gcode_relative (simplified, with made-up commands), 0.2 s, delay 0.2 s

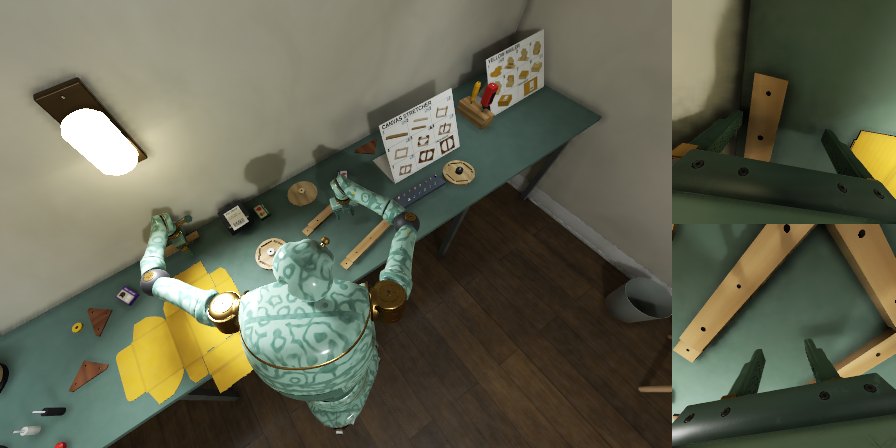R 576 -127 854, 0 0 -100, 23 -97 0, 55. L 521 617 808, 8 4 -100, -86 -51 -9, 110. Base. Camera -150 -157 1999, 51 5 -86, -4 -99 -9

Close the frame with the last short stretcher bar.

T2 G91 G1 X-0.1 Y-0.2 Z-0.5
